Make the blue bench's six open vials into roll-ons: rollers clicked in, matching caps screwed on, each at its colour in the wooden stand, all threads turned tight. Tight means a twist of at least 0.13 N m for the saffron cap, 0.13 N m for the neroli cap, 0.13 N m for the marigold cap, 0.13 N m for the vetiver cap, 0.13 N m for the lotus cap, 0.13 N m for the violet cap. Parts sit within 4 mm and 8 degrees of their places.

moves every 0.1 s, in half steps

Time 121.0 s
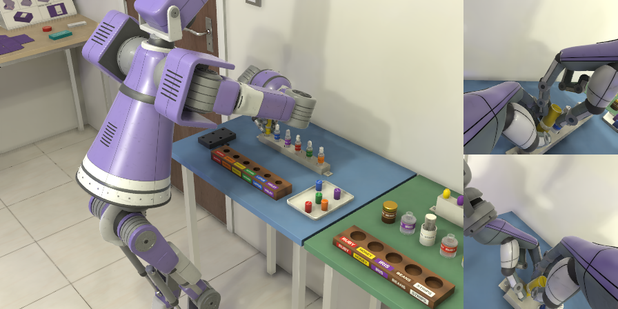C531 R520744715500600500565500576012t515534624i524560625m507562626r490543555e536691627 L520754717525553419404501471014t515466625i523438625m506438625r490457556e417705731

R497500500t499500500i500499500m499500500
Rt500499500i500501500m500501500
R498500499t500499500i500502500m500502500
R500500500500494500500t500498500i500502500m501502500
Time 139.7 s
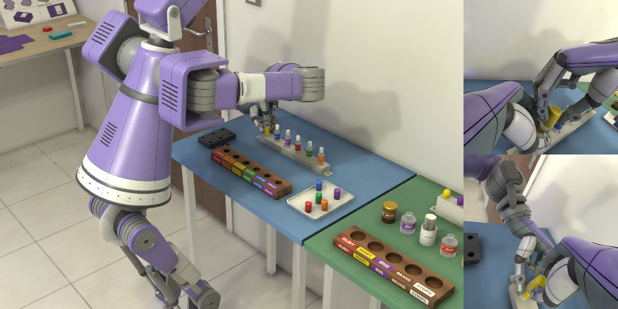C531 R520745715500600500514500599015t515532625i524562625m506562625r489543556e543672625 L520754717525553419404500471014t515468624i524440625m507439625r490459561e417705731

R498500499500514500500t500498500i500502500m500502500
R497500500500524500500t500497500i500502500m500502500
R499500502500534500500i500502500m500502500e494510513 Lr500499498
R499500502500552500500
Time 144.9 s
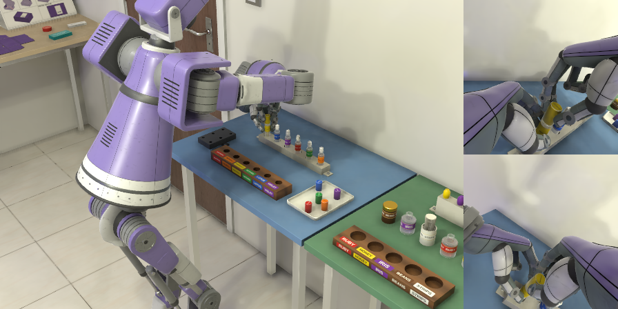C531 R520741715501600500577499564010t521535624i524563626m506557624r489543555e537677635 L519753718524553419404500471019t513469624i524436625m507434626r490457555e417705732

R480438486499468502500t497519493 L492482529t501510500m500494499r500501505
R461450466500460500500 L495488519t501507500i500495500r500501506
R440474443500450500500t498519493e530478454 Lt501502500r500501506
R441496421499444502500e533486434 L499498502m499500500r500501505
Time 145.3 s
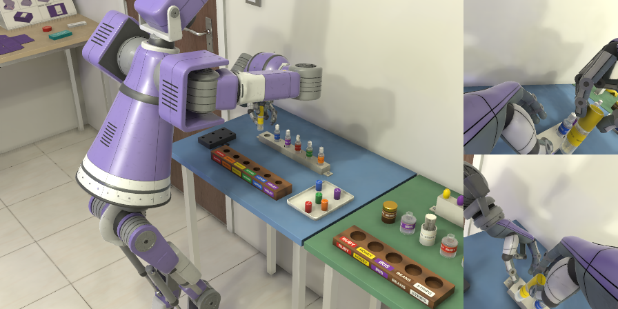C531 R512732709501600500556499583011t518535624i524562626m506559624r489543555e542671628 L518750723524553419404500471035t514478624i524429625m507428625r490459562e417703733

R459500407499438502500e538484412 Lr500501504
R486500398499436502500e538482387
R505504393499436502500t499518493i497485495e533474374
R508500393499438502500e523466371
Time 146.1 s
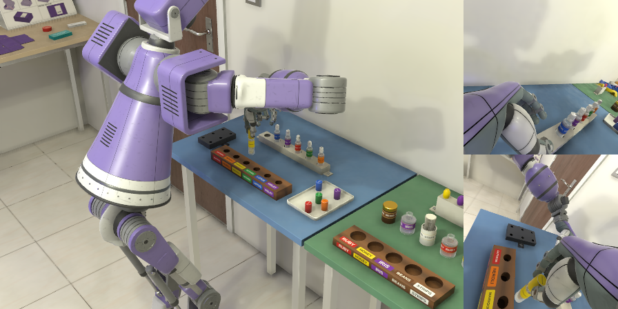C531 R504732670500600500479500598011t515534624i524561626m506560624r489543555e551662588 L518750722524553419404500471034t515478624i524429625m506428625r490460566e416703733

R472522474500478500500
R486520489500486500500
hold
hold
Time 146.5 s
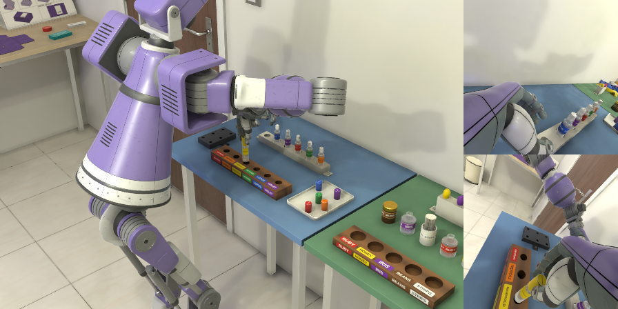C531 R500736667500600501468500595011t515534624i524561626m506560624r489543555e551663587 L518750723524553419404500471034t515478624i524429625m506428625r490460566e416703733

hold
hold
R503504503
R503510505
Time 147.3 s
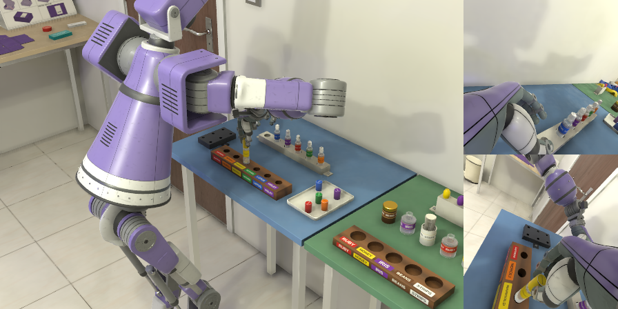C531 R501739667500600500468500595011t515535624i524561626m506560625r489543555e551665587 L518750723524553419404500471034t515478624i524429625m506428625r490460566e416703733

R500510500
R500510500
R500512500
R500512500t504519493i498488495
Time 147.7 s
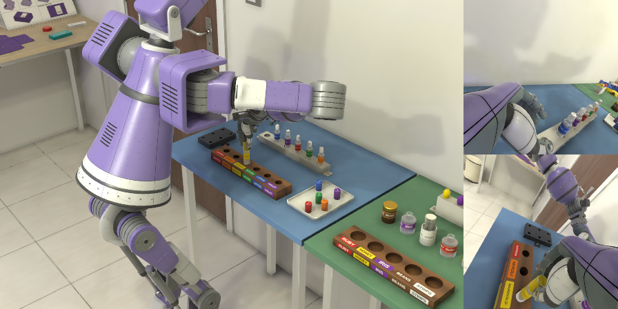C531 R501741667500600500468500595011t512534624i523560625m506560625r489543555e551667588 L518750723524553419404500471034t515478624i524429625m506428625r490460566e416703733

R500512500
R500512500
R500512500
R500512500
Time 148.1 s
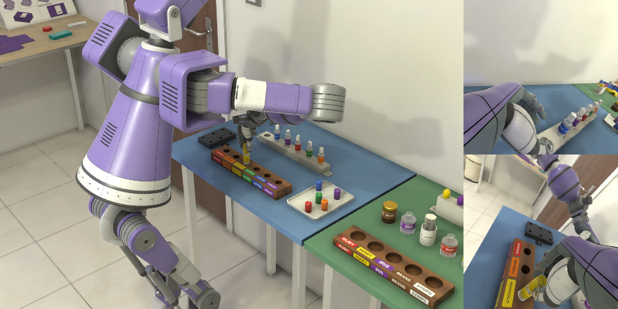C531 R501744667500600500468500595011t512534624i524560625m506560625r489543555e550669588 L518750723524553419404500471034t515478624i524429625m506428625r490460566e416703733

R500510500
Rt505518493i497487495
R500500500
hold
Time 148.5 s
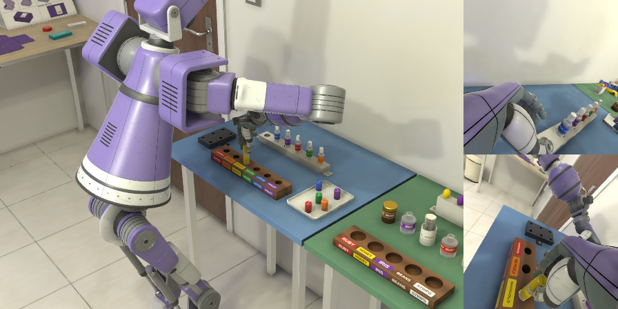C531 R500744667500600500468500595011t513534624i524560625m506560625r489543555e550669588 L518750722524553419404500471034t515478624i524429625m506428625r490460566e416703733

hold
hold
hold
hold
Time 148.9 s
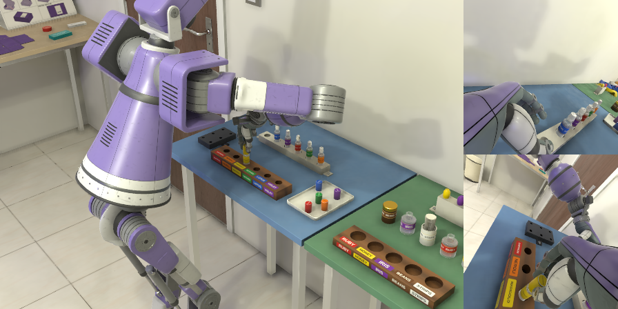C531 R500744667500600500468500595011t513534623i523560625m506560625r489543555e550669588 L518750722524553419404500471034t515478624i524429625m506428625r490460566e416703733

Rt503511496i499492497m500496498
Rt500502500i500499500m500499500
Rt500499500i500501500m500501500
Rt500499500i499502500m500502500
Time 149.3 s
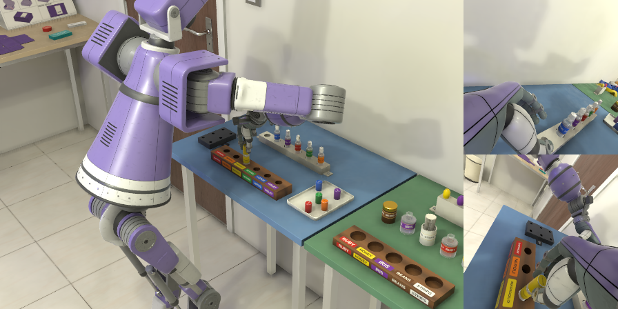C531 R500744667500600500468500595014t513532624i524561625m505560625r489543555e550669588 L518750723524553419404500471034t515478624i524429625m506428625r490460566e416703733

R501500498t500499500i499502500m500503500
Rt500498500i500502500m500503500
Rt501495500i500505500m500506500r500499503
Rr500499505
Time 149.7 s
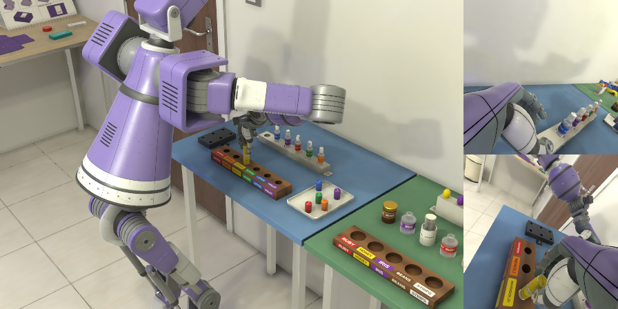C531 R501744667500600500468500595020t513530624i524565625m505564625r489543556e550669588 L518750723524553419404500471034t515478624i524429625m506428625r490460566e416703733

Ri500503500m501503500
Rt501499500r501499505
Rr501499505
hold
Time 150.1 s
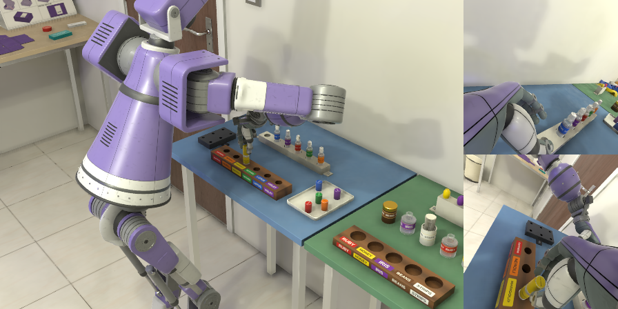C531 R501744667500600500468500595026t514527624i523568625m506567625r490542562e550669588 L518750723524553419404500471034t515478624i524429625m506428625r490460566e416703733

R499498502r500499503
Rr500499502
R500492500
R500478500500496500500
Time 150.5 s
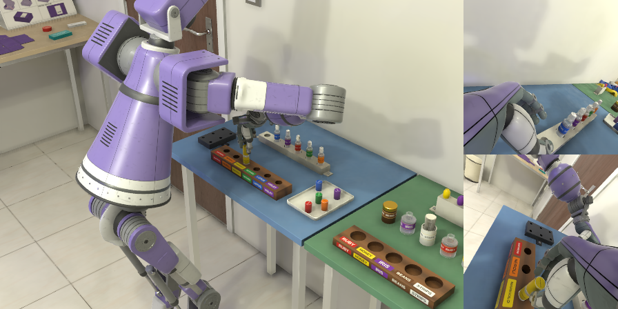C531 R500744667500600500468500595026t515527624i524568625m506567625r490540566e550669588 L518750723524553419404500471034t515478624i524429625m506428625r490460566e416703733

R505460497500494500500
R519448490500492500500
R540452476499492502500
R566476461499492502500
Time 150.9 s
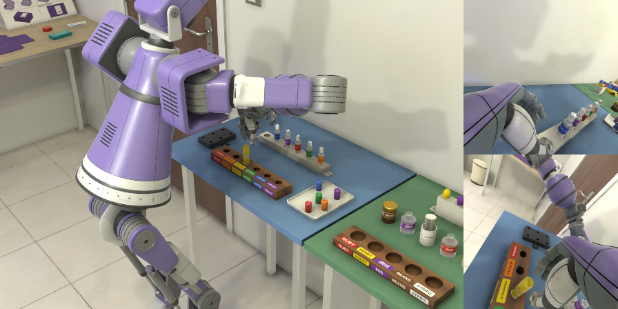C531 R504735665500600500463500593026t515527624i524568625m506567625r490540566e551659583 L518750723524553419404500471034t515478624i524429625m506428625r490460566e416703733

R586498452500492500500e484474422
R591510448500492500500e480496424
R594510445498490499500
R592510444498490499500
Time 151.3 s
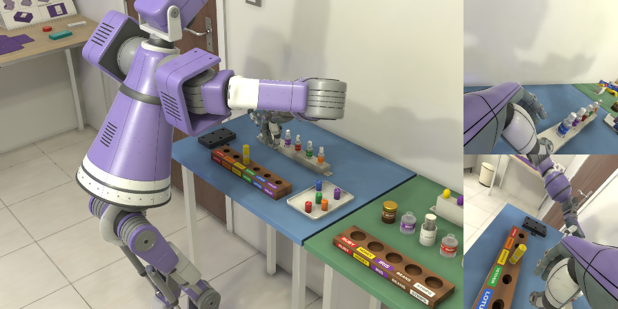C531 R523735654500600500458500591026t515527624i524568625m506567625r490540566e547656567 L518750723524553419404500471034t515478624i524429625m506428625r490460566e417703733

R590510447500490500500
R594510445500490500500
R590510447500490500500 L505498497
R591516445498490499500 L514494489
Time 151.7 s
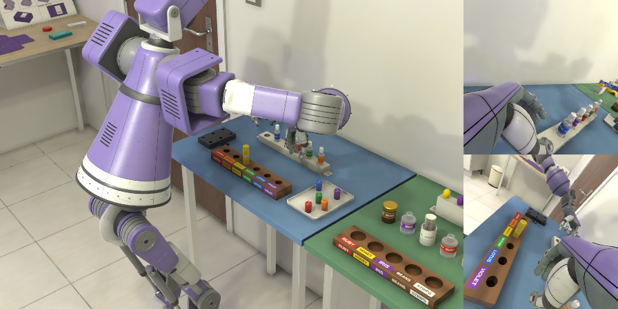C531 R542737643500600500452499588026t515527624i524568625m506567625r490540566e542660557 L518750722524553419404500471034t515478624i524429625m506428625r490460566e417703733

R582526453498490499500 L523492478
R561544467498490499500e507510514 L532494467
R538554479500492500500 L532500461
R518548491500492500500 L524506465
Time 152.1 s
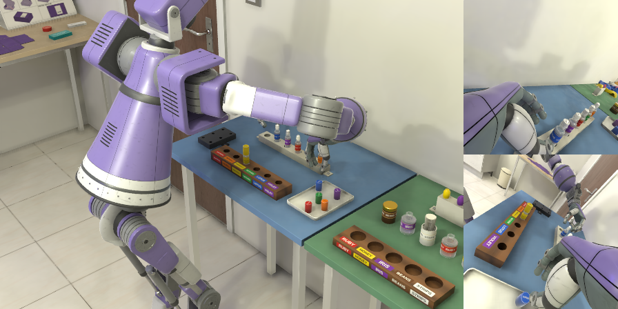C531 R555745635499600500447500585026t515527624i524568625m506567625r490540566e543663558 L524749716524553419404500471034t515478624i524429625m506428625r490460566e420703732

R505534497 L513506475
L505506488
hold
R500500500
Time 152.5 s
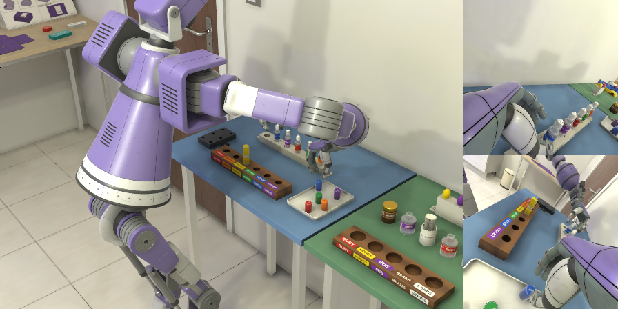C531 R555749635499600500445500583026t515527624i524568625m506567625r490540566e544665560 L525750713524553419404500471034t515478624i524429625m506428625r490460566e421704731

hold
R500506500 L501502498
R501520498 L504506493
R501534498 L505512484
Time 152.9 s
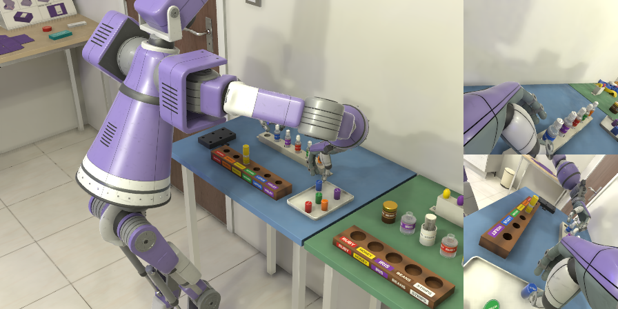C531 R556752635499600500445500583026t515527624i524568625m506567625r490540566e544665561 L526751712524553419404500471034t515478624i524429625m506428625r490460566e422705731

R501540498 L508516478
R502536501 L507516475
R500528500 L506514479
R500518500500500497500 L504508485
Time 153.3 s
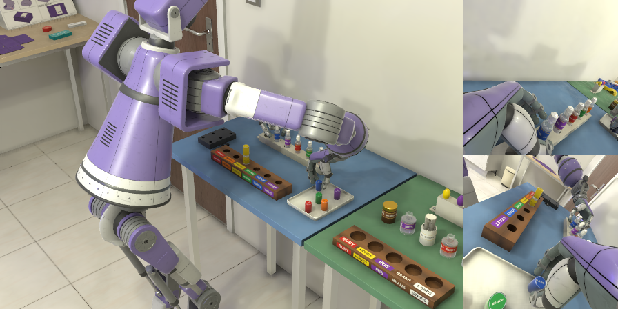C531 R556759635499600500445500583026t515527624i524568625m506567625r490540566e545669563 L527754707524553419404500471034t515478624i524429625m506428625r490460566e423707729

R500508500 L502504494
R500502500
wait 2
Rt500503500i500496500m500496500
Ri500495500
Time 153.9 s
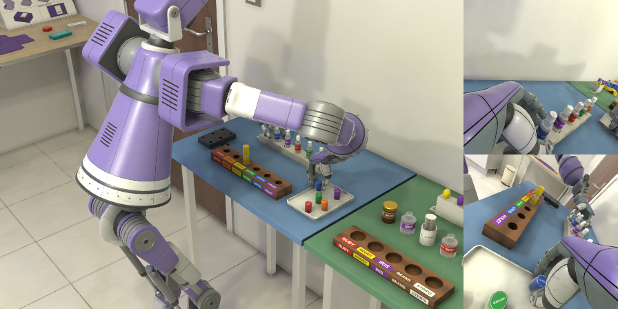C531 R556759635500600500445501583025t515527624i524567625m506567625r490540566e545669563 L528754707524553419404500471034t515478624i524429625m506428625r490460566e423707729

Ri500495500m500496500
Rt500503500i500495500m500496500
Ri500496500m500496500
Rt500503500
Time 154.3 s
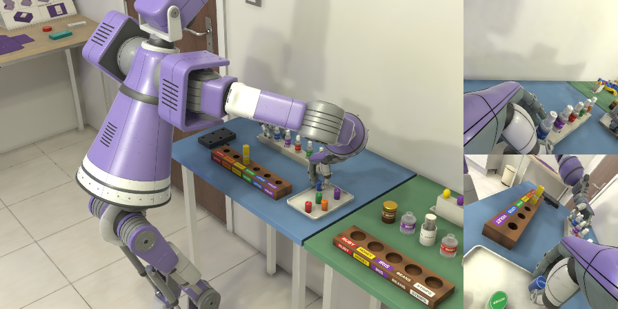C531 R556759635500600500445501583016t515530624i524561626m506562625r490540566e545669563 L528754707524553419404500471034t515478624i524429625m506428625r490460566e423707729

Rt500502500m500499500
Rt501510497i499496498m500496498r500500498
Rt502518494i499492497m499493496r500500497
Rt502520493i498491497m499491496
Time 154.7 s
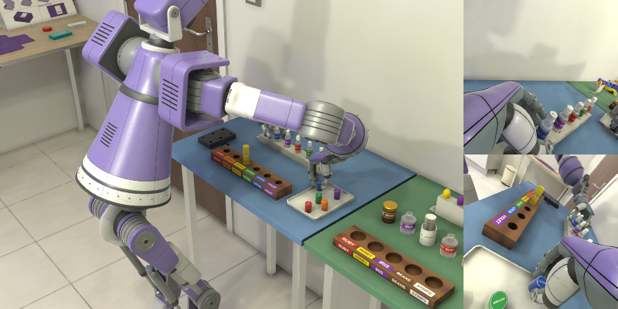C531 R556759635500600500445501583013t515532624i524560625m506560625r490540564e545669563 L527754707524553419404500471034t515478624i524429625m506428625r490460566e423707729

R500496500500498500500i498489496m499491496r500500497
R500482500500492500500r500500497
R500464500500488500500e501482498
R500444500500482500500r500500497e503474500
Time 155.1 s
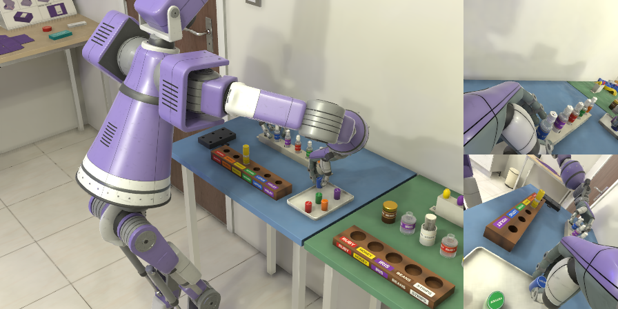C531 R556756635501600500441501581012t515533623i523559625m506560624r490540561e545667563 L528754707524553419404500471034t515478624i524429625m506428625r490460566e423707729

R499426504500478500500
R495412512500476500500
R489412530499476502500r500501498
R477434556499476502500
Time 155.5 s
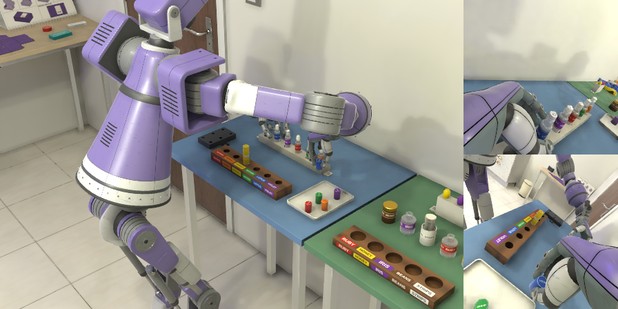C531 R555739637501600500429500570012t515533623i523559625m506560624r490541558e545662563 L527754707524553419404500471034t515478624i524429625m506428625r490460566e423707729

R468460580499476502500e525482570
R462482593500476500500r500501499e526488586
R463496596500476500500e522496596
R461500598502476501500e516504601
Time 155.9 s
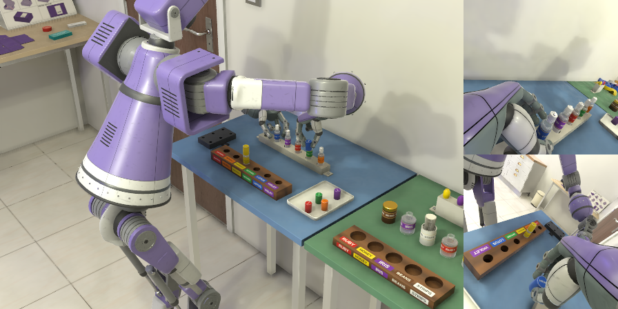C531 R548733655501600500418501557012t515533623i523559625m506560624r490542557e550659579 L528754707524553419404500471034t515478624i524429625m506428625r490460566e423707729

R461502598500476500500r499501499e510508604
R463498596500478500500e502506602
R459502598500476500500e495510607
R461500595503476500500e486510605
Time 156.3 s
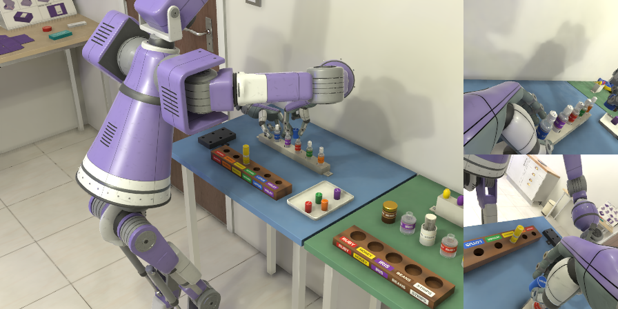C531 R540734675500600499409500542012t515533623i523559625m506560624r489543556e551661602 L528754707524553419404500471034t515478624i524429625m506428625r490460566e423707729

R461502595502476501500e478514606
R461500598500478500500e468516611
R461502595500478500500e460518609
R467502584501478498500e455516600
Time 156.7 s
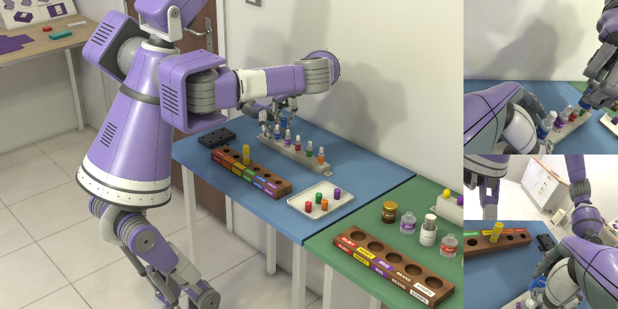C531 R532734695500600499403500526012t515533623i523559625m506560624r489543556e544664625 L528754707524553419404500471034t515478624i524429625m506428625r490460566e423707729

R474508564501480498500e454520584
R483516543501484498500e462520562
R491518524501490498500
R496514507500496500500
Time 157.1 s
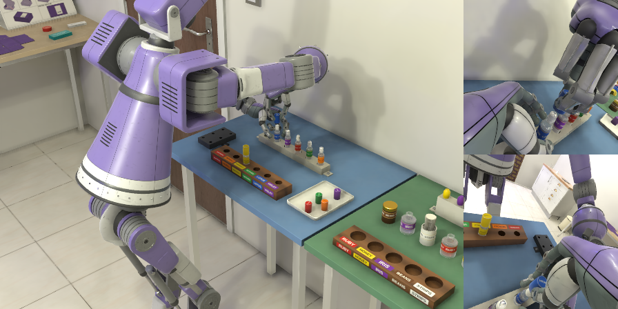C531 R527737705500600500401500515012t515533623i523559625m506560624r489543556e536668638 L527754707524553419404500471034t515478624i524429625m506428625r490460566e423707729

hold
hold
hold
R502502501 Lt500496500i500504500m500504500
R503506500 Li500505500m500505500
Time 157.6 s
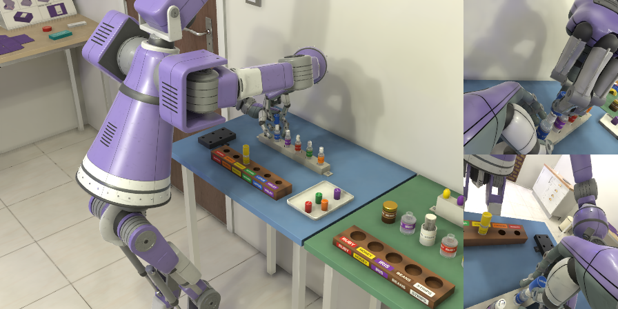C531 R528737706500600500401500514012t515533623i523559625m506560624r489543556e536668639 L527754707524553419404500471033t515477624i524429625m506429625r490460566e423707729

R501512498 Lt500496500i500505500
R501514498 Lt500497500i500505500m500505500
R502512501 Lt500497500i500505500m500505500
R502510501 Lt500497500i500505500m500505500
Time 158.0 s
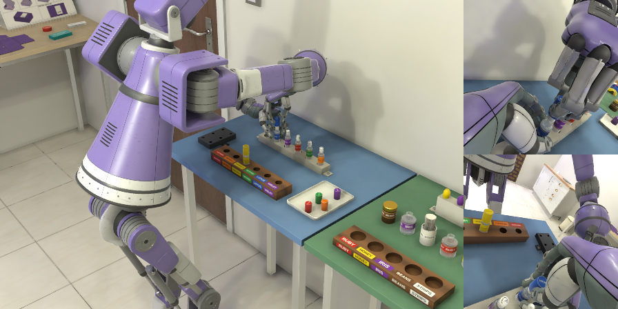C531 R528740705500600500401500514012t515533623i523559625m506560624r489543556e536670639 L528754707524553419404500471022t515473624i524436625m506436625r490460566e423707729

R500512500 Lt500497500i500505500m500505500
R500512500 Lt500496500i500505500m500505500
R500512500 Lt500499500i500505500m500505500
R500512500t501518494 Lt500498499i500502499m500501499
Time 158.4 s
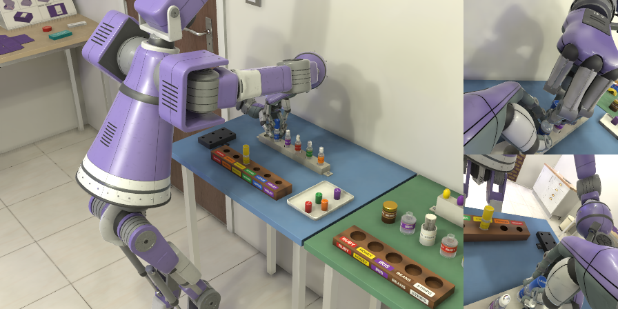C531 R528742705500600500401500514012t515533623i523559625m506560624r489543556e535672639 L528754707524553419404500471016t515471625i524440626m506440626r490460566e423707729

R500512500 Lt501493498i499503498m500502498r500500498
R501514498 Lt501488497i499505498m500504497r500500497
R500512500 Lt501488497m500505498
R500500500 L500500500i499507498m500506498r500500497
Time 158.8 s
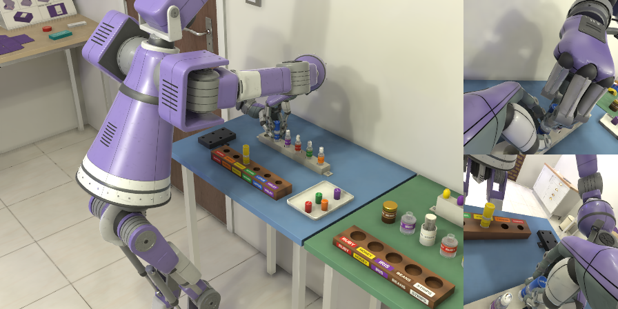C531 R528744705500600500401500514012t514533623i523559625m506560624r489543556e534673640 L527754707524553419404500471014t515469624i524440626m506440625r490459563e423707729

Lr500500497
hold
Lr500500497
hold
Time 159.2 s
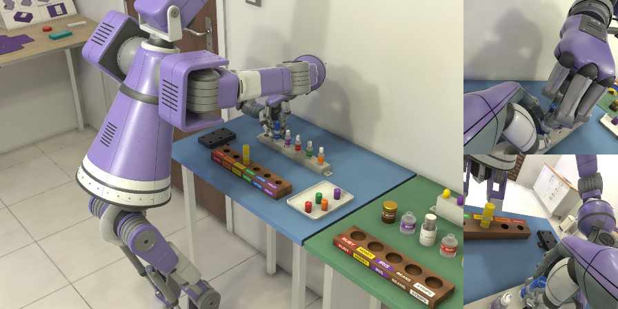C531 R528744705500600500401500514012t514533624i523559625m506560624r489543556e534673640 L528754707524553419404500471014t515469624i524440625m506440625r490459560e423707729

hold
Rt502520493 Lr500499498
Rt502522491i498488496m500490496
Rt502523491e499516494
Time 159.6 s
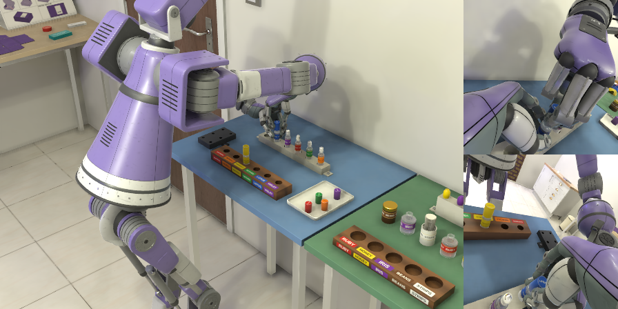C531 R528744705500600500401500514012t514533623i523559625m506560625r489543556e534673640 L528754707524553419404500471014t515469624i524440625m506440625r490459557e423707729

Re499526492 Lr500499498
Rm500489495e499526492
R500500500500506500500e504524485
R500500500501526498500e519520464
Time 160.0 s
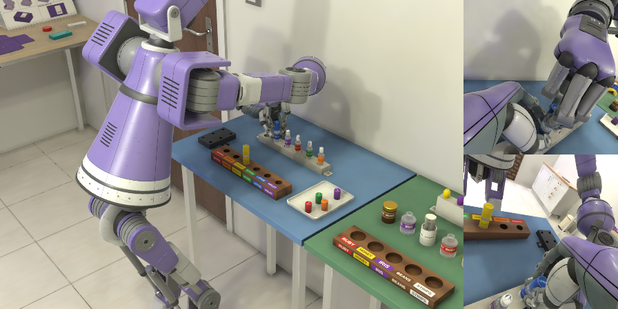C531 R528744706500600500402500518011t514533623i524559625m506560625r489543556e535678638 L528754707524553419404500471014t515469624i524440625m506440625r490458556e423707729

R501500498501554498500
R503500500501582498500
R501502498500596500500t505522492e548488410
R500500500502594501500
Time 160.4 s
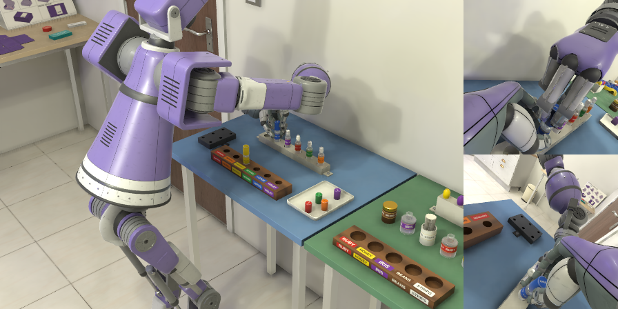C531 R528744705501600499427501568011t513533623i524559625m506561625r489543556e543679622 L528754707524553419404500471014t515469624i524440626m506440625r490458556e423707729

R500500500502590501500
R500500500502580501500e519454467
R500500500502568501500
R498502499500564500500e507454498
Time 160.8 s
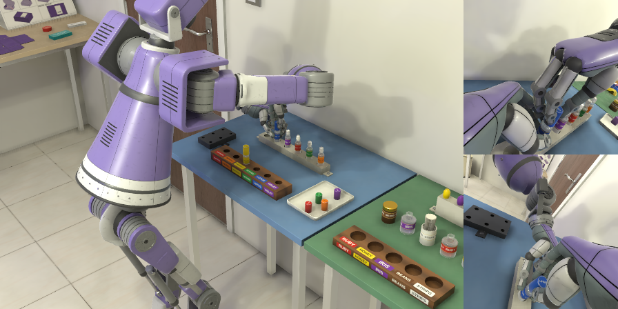C531 R528744706500600500472500596011t513533623i524559625m506561625r489543556e547670615 L528754707524553419404500471014t515469624i524440626m506440625r490458556e423707729

R498502499500564500500
R498502499500568500500
R502502501500576500500
R502500501502586501500
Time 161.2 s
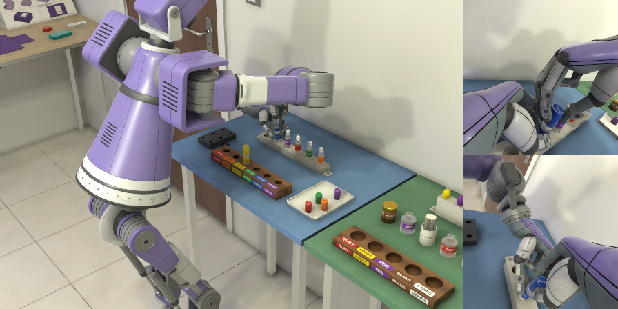C531 R527744705500600499522501597011t513533623i524559625m506561625r489543556e548671614 L528754707524553419404500471014t515469624i524440626m506440625r490458556e423707729

R502500501503596500500t506522491e482540532
R502500501501606498500
R500500503500610500500
R500502503500610500500e455534580 Lt502490497r500499500
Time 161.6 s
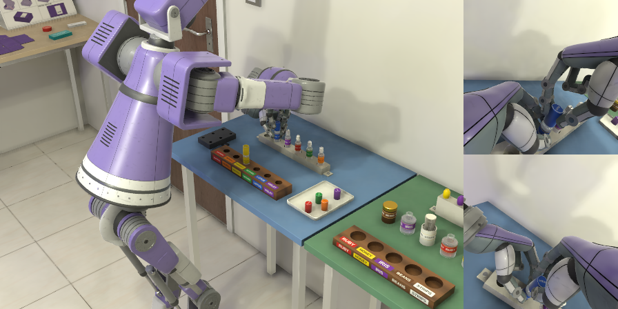C531 R528744706499600501582500557012t515533623i524559625m506560625r489543556e543679623 L528754707524553419404500471014t515469624i524440626m506440625r490458556e423707729

R502502501498610499500
R500500500498614499500
R500500500497612500500e434526578
R498502499497606500500e438498576
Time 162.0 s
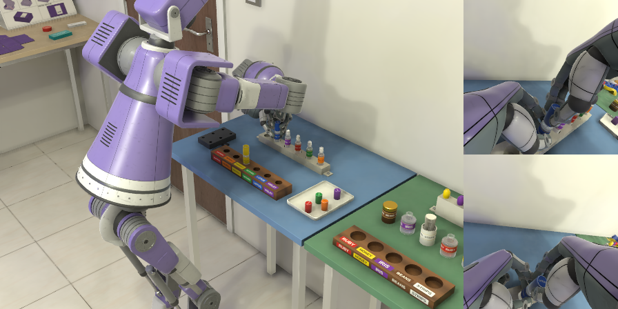C531 R528744706500600500598500482012t515533623i524559625m506560625r489543556e531686639 L528754707524553419404500471014t516469624i524440626m506440625r490457556e423707729

R498500499498596499500e447480568
R500500500501576498500
R500500500500544500500
hold
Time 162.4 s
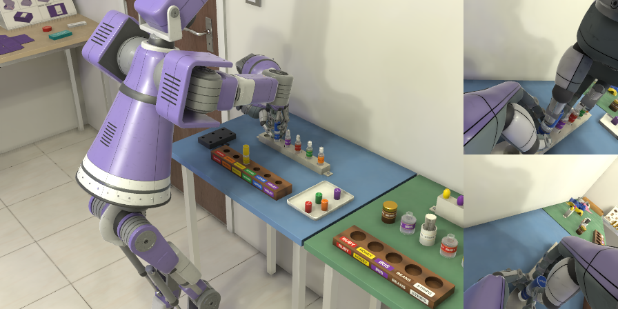C531 R528744706500600500581500441012t515533623i524559625m506560625r489543556e523684649 L528754707524553419404500471014t516469624i524440626m506440625r490457556e423707729

R500500500
hold
Rt502515495i498491497m500493497
R499500502500498500500t500504499i500498499m500498499
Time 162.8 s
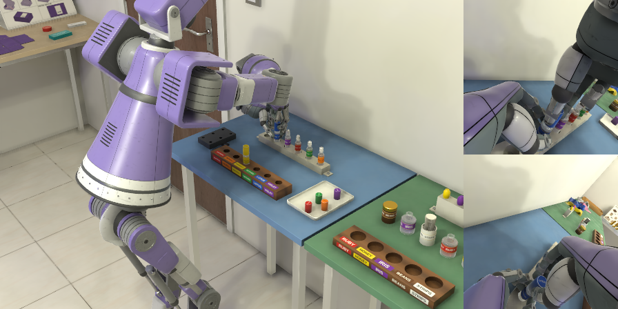C531 R528744706500600500581500441012t515533623i524559625m507560625r489543556e522684649 L528754707524553419404500471014t516469624i524440626m506440625r490457556e423707729

R499500502500496500500t500499500i500501500m500501500
R498500499500492500500t500499500i500502500m500502500
R500500497500482500500t500499500i500502500m500502500
R500500500500464500500t500498500i500502500m500502500e525488482
